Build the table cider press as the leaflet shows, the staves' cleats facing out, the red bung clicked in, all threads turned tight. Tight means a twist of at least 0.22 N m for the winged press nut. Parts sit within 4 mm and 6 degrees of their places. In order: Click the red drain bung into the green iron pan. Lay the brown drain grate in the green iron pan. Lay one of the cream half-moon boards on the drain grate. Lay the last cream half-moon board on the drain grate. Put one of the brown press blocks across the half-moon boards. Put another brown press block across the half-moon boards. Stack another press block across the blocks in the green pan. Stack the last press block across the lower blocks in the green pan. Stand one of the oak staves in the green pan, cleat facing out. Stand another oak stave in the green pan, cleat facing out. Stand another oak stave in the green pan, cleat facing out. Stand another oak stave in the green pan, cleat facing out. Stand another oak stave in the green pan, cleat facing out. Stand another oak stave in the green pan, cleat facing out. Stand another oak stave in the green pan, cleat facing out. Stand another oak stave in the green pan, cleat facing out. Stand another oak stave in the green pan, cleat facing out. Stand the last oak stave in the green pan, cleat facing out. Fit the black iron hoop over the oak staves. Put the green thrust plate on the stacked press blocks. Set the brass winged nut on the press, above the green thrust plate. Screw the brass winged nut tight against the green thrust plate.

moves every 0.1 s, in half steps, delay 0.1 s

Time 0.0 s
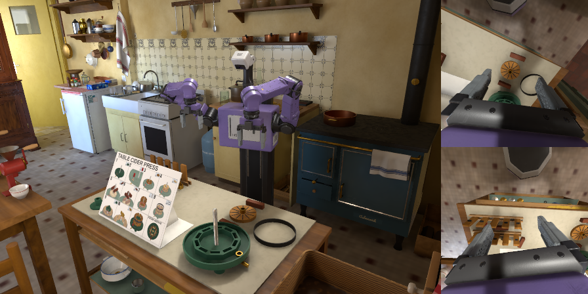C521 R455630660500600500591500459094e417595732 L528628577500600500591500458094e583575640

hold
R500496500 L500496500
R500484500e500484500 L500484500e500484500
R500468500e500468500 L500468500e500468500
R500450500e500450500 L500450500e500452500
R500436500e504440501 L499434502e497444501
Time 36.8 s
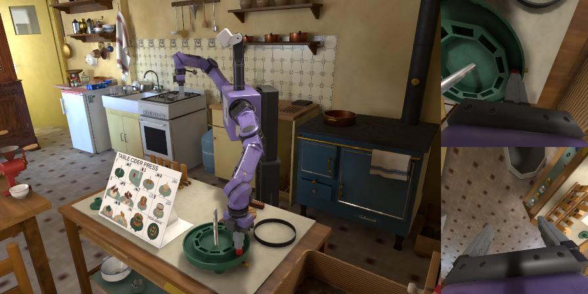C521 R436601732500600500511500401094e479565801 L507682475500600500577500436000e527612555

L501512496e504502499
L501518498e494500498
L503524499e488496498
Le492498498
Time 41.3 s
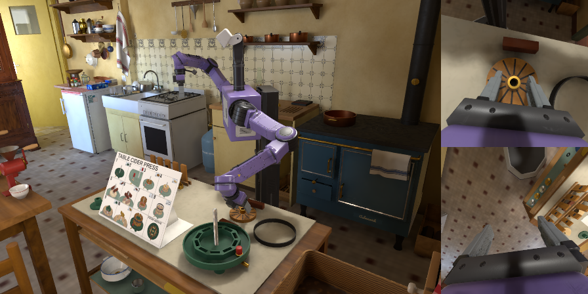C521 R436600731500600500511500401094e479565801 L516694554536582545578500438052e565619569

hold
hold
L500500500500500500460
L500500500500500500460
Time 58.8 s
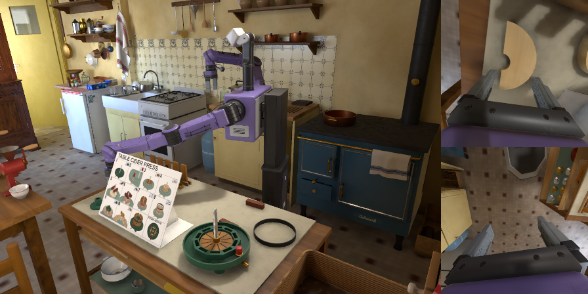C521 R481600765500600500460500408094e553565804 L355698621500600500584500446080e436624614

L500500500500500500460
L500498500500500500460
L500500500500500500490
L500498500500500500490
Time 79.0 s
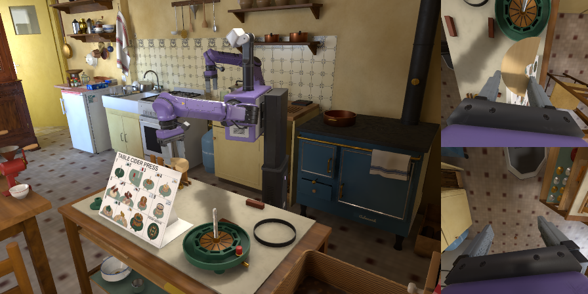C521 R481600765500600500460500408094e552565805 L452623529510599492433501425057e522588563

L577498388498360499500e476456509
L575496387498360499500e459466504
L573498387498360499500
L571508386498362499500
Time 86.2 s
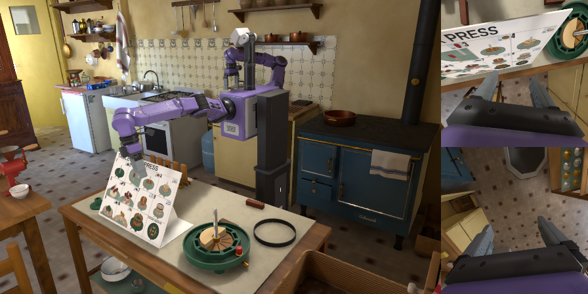C521 R514600782500600500431500427094e594565795 L416634526515599499551491415067e471581582

hold
R499500502
hold
hold
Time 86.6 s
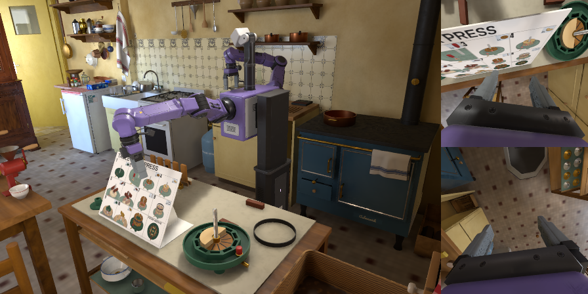C521 R513600782500600500431500427094e594565795 L417634526515599499552491415067e471581582

L496470507500502500500
L491442522500506500512
L473434559503516499500
L457450598505528497500
L442476626505538497500e515462513
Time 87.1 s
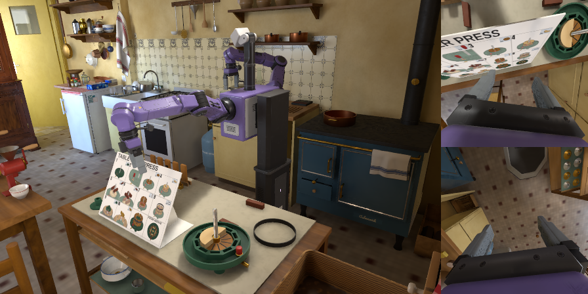C521 R513600782500600500431500427094e594565795 L415628528515599499549492413079e471578583

L435492641505542497500e511470512
L431502646505542497500e501480511
L431504648506542495500e483484514
L433506649506544495500e472488514
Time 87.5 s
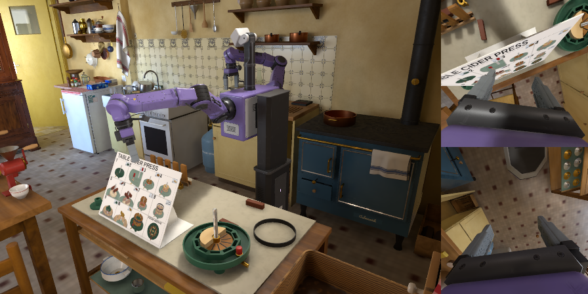C521 R513600782500600500431500427094e594565795 L404625552517599497527493404079e472572586

L433506649506544495500e462494515
L433506649506544495500e453500517
L431506648506542495500
L431506648506542495500
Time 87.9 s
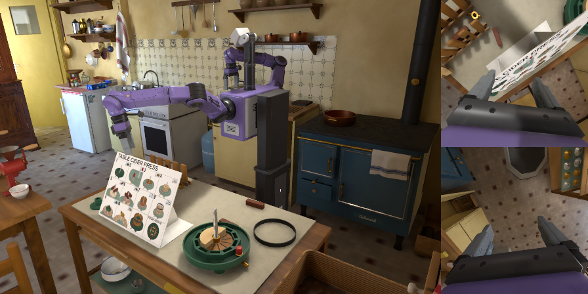C521 R514600782500600500431500427094e594565795 L394625575519598495503495400079e466571589

L431508648506544495500
L434516645504542495500
L438526640504542495500
L449538616504534495500e426562517
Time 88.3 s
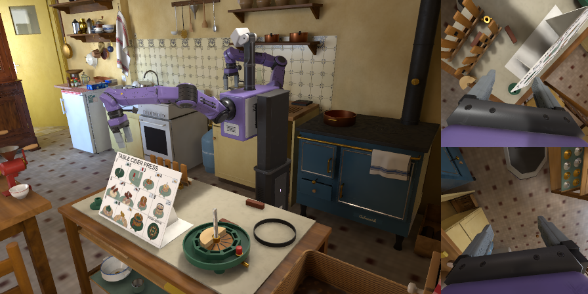C521 R514600782500600500431500427094e594565795 L383627598520598493480497402079e454573594

L459544592503528497500e434608498
L465548573503522499500e437630495
L467552567503520499500e439628506
L461568578501522498500e437620527
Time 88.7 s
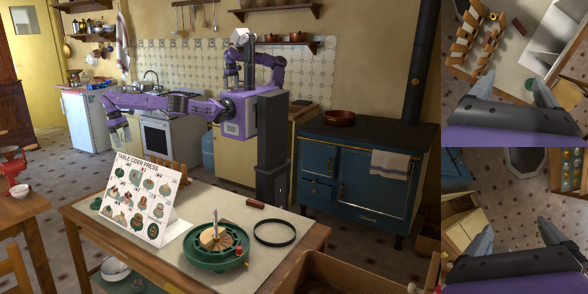C521 R513600782500600500431500427094e594565795 L377633612521597491466499406079e446585594

L456586593501526496500
L450600606499530496500
L448606612499532496500e434584576
L448608612501532496500e438562585
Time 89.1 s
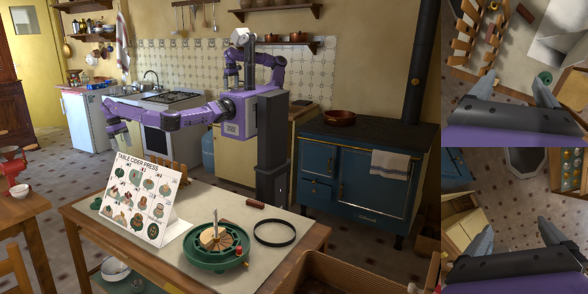C521 R514600782500600500431500427094e594565795 L369647627522597488452500412079e433607603

L449606610501532498500e445542590
L449604610501534498500e448540601
L448604607499534497500
L448608607499532497500
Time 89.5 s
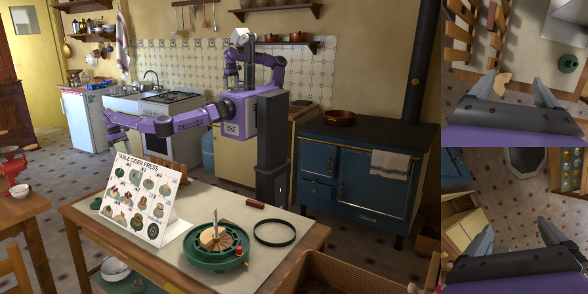C521 R514600782500600500431500427094e594565795 L361664644522596485438502422079e424615619

L451610602499530497500
L462610582500524500500
L473600559500518500500
L484570531
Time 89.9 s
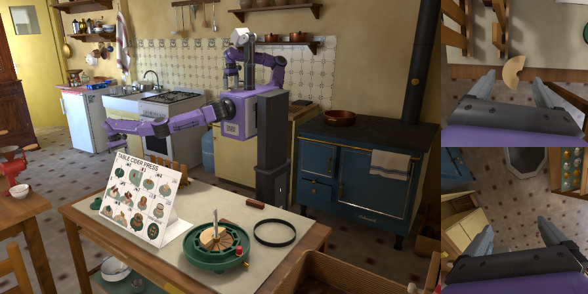C521 R513600782500600500431500427094e594565795 L354680660521596481426503433079e419621640

L493540510499506502500
hold
hold
hold
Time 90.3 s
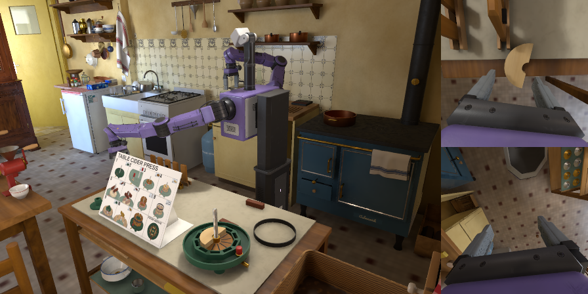C521 R513600782500600500431500427094e594565795 L353687663520596480424503435079e419623644

hold
hold
L500524500
L502546501501502498500
L502564501
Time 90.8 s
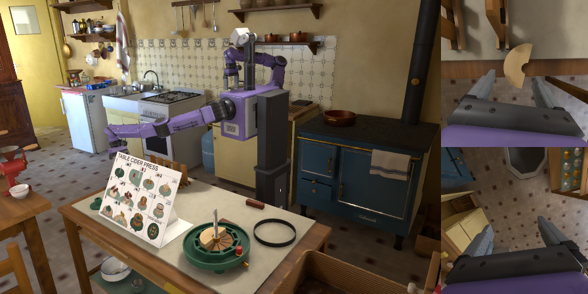C521 R513600782500600500431500427094e594565795 L353688663520596480424502435079e419623644

L500566500
L500548500
hold
hold
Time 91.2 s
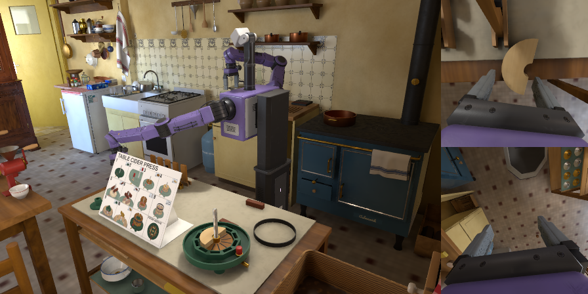C521 R513600782500600500431500427094e594565795 L353698663521596480423503436079e420626653

hold
hold
L500500500499500502460
L500500500499500502460
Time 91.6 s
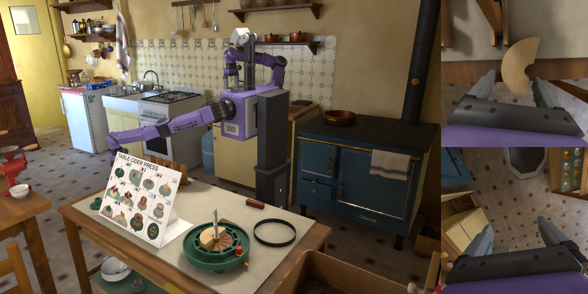C521 R514600782500600500431500427094e594565795 L353699663521596480423503436076e420626652

L500500500500500500460
L500500500500500500490
L500500500500500500490
L500500500500500500490
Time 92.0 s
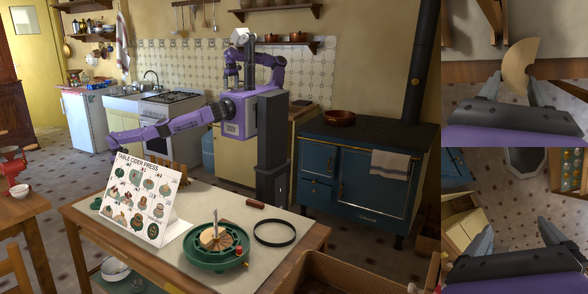C521 R514600782500600500431500427094e594565795 L353699663520596480423503436057e420626652

hold
hold
hold
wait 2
L501464498
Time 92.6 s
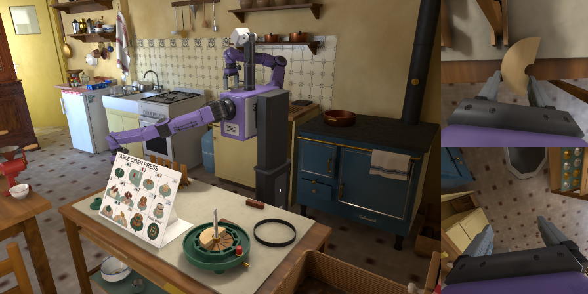C521 R513600782500600500431500427094e594565795 L353699663520596480423503436057e420626652

L504424493500498500500e497486428
L512384483500496500500e498474399
L522360471500492500500e502464392
L530352457500490500500e508444387
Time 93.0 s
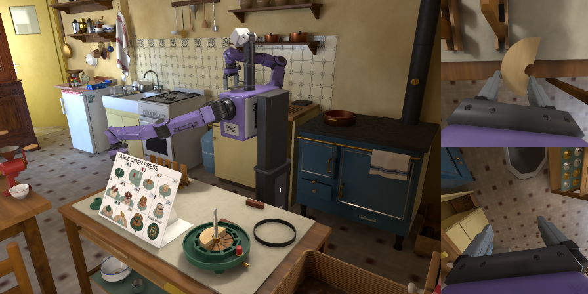C521 R513600782500600500431500427094e594565795 L354688662520596480424503435057e420624644

L541354444500486500500
L555372423500482500500
L569390406499476497500
L580406391499472497500
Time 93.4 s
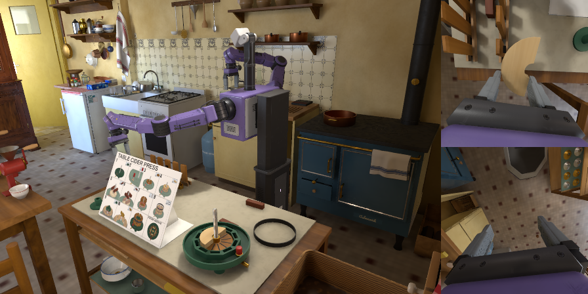C521 R513600782500600500431500427094e594565795 L361664651520596482430501428057e423613620

L586418384499470497500
L589424381499470497500
L592428380499470497500
L589428381498470499500e595452404
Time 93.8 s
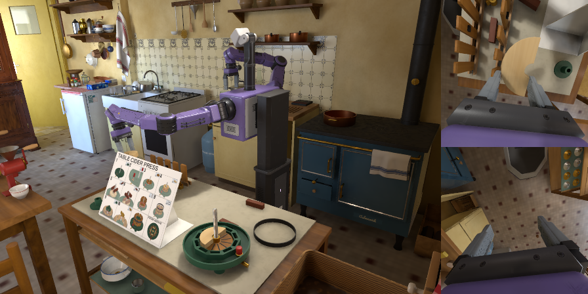C521 R513600782500600500431500427094e594565795 L373652635523596484441501419057e432607605

L587430383498470499500e598450413
L577436394498474499500e590448432
L565446413498478499500
L543464444499484497500
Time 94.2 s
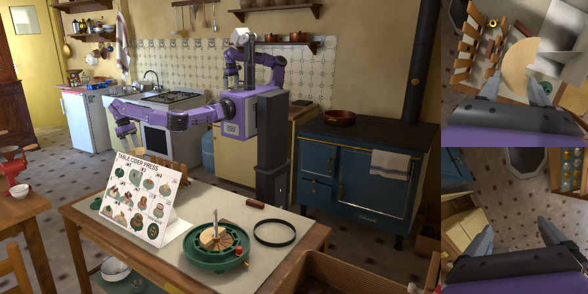C521 R514600782500600500431500427094e594565795 L387641615525596488455500411057e450598588

L524480470
L508492488501496498500
L501498496
hold
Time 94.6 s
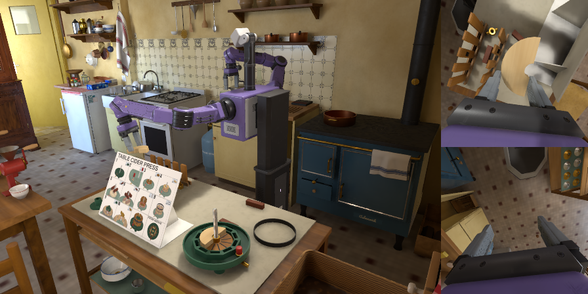C521 R513600782500600500431500427094e594565795 L390639612526596488458500409057e453596586

hold
R502496501e500494500 L502494501e500496500
R500482500e500482500 L500482500e500484500
R500464500e500464500 L500464500e500466500
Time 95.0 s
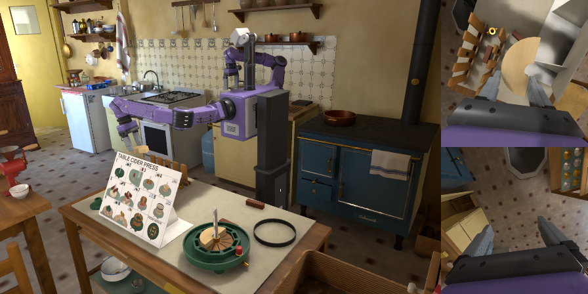C521 R513600782500600500431500427094e594565795 L390638612526596489458500409057e453595586

R500446500e499448497 L500446500e499450502
R500436500e499440497 L502434501e499442502
R502434501e499438497 L502432501e499440502
R502438501e500440500 L500436500e500440500
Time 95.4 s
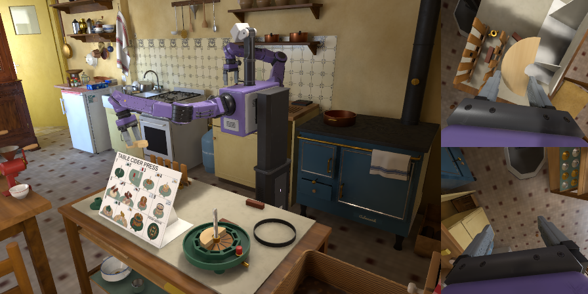C521 R513591782500600500431500427094e594556794 L390629612526596489458500409057e453587586

R500450500e501446503 L500450500e500444500
R500468500e501462504 L500468500e500460500
hold
hold
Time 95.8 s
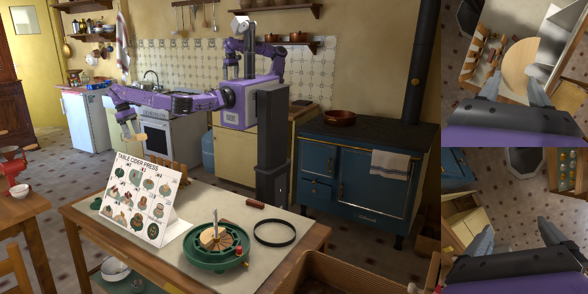C521 R513584782500600500431500427094e594549795 L390622611526596489458500409057e453580586

hold
hold
B500500502
B500500509
B500500520
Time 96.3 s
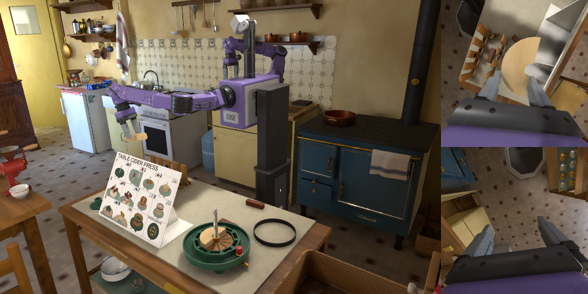C521 R513584782500600500432500427094e594549795 L390622611526596489459500409057e453579586

L501500498 B500500532
R499500497 B500500542
L501500496 B500500551
R499500497 B500500560
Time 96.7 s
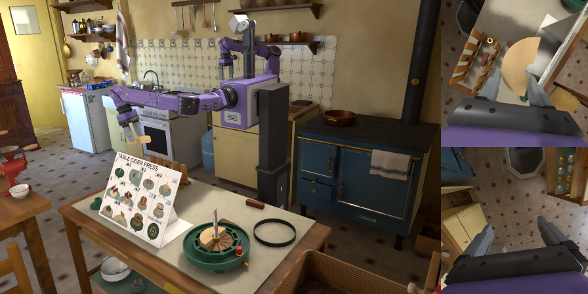C521 R502584778500600500440500420094e580549800 L399622594527596492469500405057e465579576

B500500568
L503500499 B500500574
B500500579
B500500582
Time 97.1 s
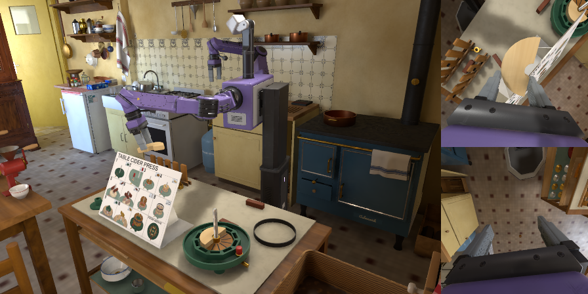C521 R482584766500600500458500409094e555549804 L421622565528596497490500401057e488579562

L501498498 B500500584
B500500584
R500500500 B500500583
B500500580
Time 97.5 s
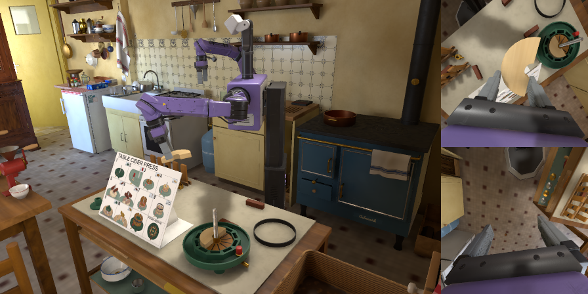C521 R466584751500600500478500402094e532549804 L447622541528596504511501401057e511579553

B500500575
B500500569
B500500562
B500500553
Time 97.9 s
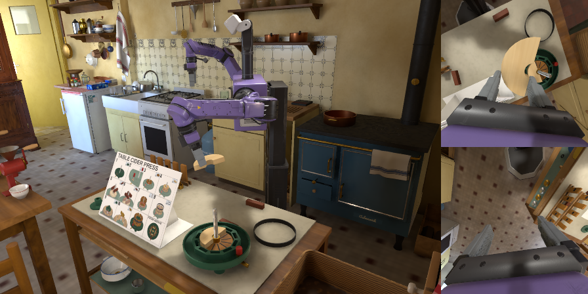C521 R452584731500600500501500400094e501549796 L482622523526596510533501406057e545579549

R501500503 B500500544
L499500504 B500500533
L497500503 B500500523
R501500504 B500500511
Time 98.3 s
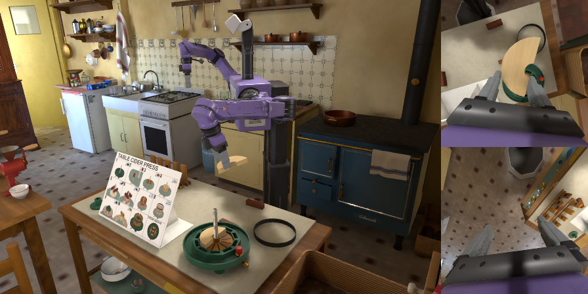C521 R447584721500600500512500401094e489549791 L499622517525596513543501410057e559579549

L495498503
L497498501
hold
hold
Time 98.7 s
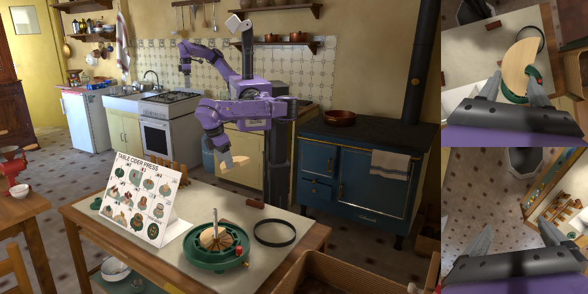C521 R447584721500600500512500401094e489549791 L499622517525596513543500410057e559579549

hold
L501506490499524502500
L502514482499550502500
L501526469499584504500
L502532461500608506490
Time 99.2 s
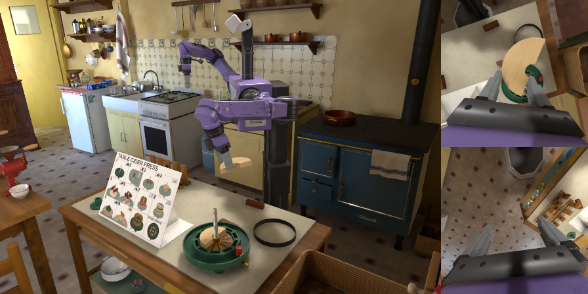C521 R447584721500600500512500401094e489549791 L499624515526596509530501405054e559582549

L500538454500622506490
L500538452502630507490
L498540453502632507500
L498538453504632508500
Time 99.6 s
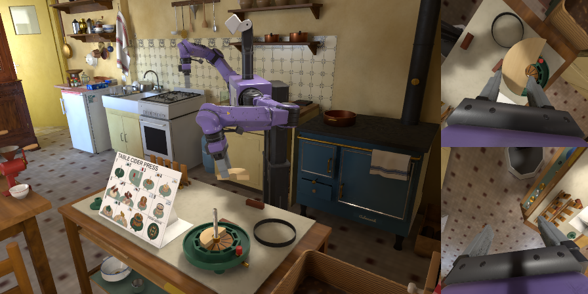C521 R447584721500600500512500401094e489549791 L499630508523597493466501406054e562590550

L495540455505634506500
L495540456505634506500
L494540458507634504500
L496540459507632504500
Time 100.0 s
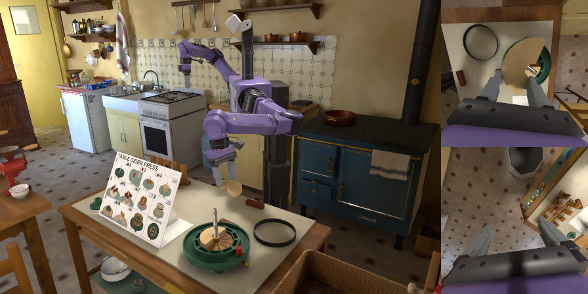C521 R447584721500600500512500401094e489549791 L499636501510598483412501452054e565598552

L498538460508632502500
L497540461508632502500
L499548464506628500500e491536503
L499562468506616500500e487536502
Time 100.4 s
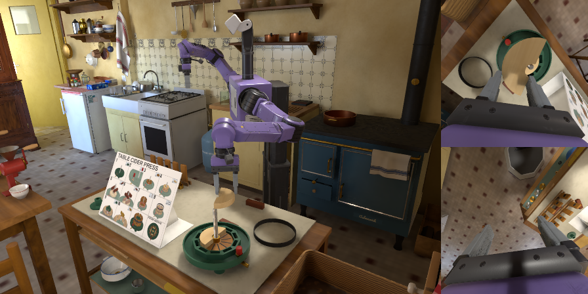C521 R447584721500600500512500401094e489549791 L498641495498599485401500513054e565603553

L501586477503584499500
L500606485502550501500
L502620494500522500500
L503624499e501528511
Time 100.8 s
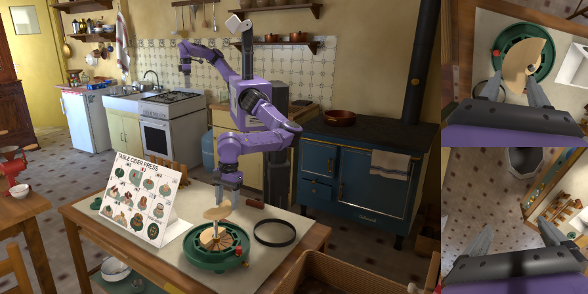C521 R447584721500600500512500401094e489549791 L498656491492599490421500562054e564609553

L504616501e498526508
L502602501e496524507
L502570501
hold
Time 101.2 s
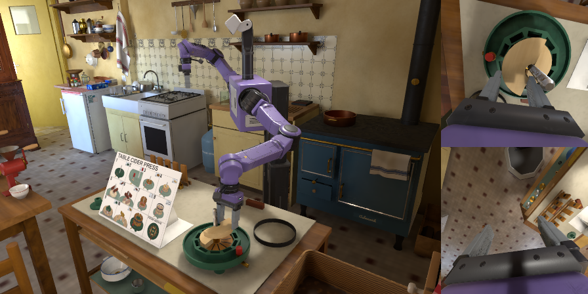C521 R447584721500600500512500401094e489549791 L498672491492599490423500563054e563612554

hold
hold
hold
hold
